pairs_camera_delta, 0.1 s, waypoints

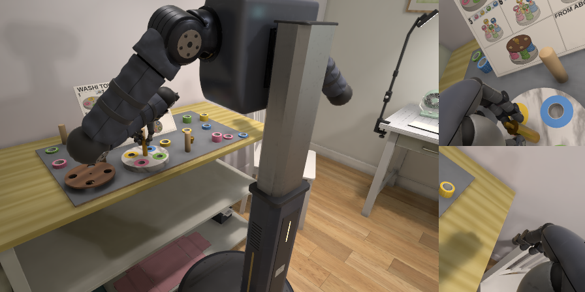R 255 -328 1315, -4 89 45, -64 -37 67, 96, tips 15 -12 123, 21 106 124, 4 106 125, -13 107 122, -28 104 102. L -284 -17 1015, -6 88 47, 93 23 -30, 13, tips 14 -32 124, 25 -60 126, 6 -60 125, -10 -40 66, -21 -39 59. Base. Camera 550, 4 -89 -45

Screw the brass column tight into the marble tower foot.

R: position x=+0 y=-1 z=-1 | L: position x=+0 y=+0 z=+0 rotation rx=-1.6 ry=+20.3 rz=+10.8 grip=-13 thumb thumb_x=+2 thumb_y=-7 thumb_z=-2 index index_x=-2 index_y=+5 index_z=-2 middle middle_x=+0 middle_y=+2 middle_z=-1 ring ring_x=+0 ring_y=+0 ring_z=-3 little little_x=+0 little_y=+0 little_z=-2 | base forward=+0 left=+0 turn_left=+0.0
